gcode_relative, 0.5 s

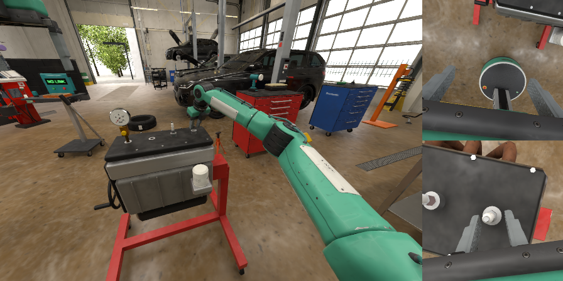R 843 -170 48, 40 17 -90, 39 -92 0, 37. L 614 235 337, 0 0 -100, 0 -100 0, 110. Camera 142 -30 336, 84 -28 -47, -32 -95 0

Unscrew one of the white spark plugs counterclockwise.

T1 G91 G1 X1.4 Y6.3 Z-2.5 A-0.4 B0.0 C-55.8 S36.5
T2 G91 G1 X0.3 Y-0.2 Z-0.2
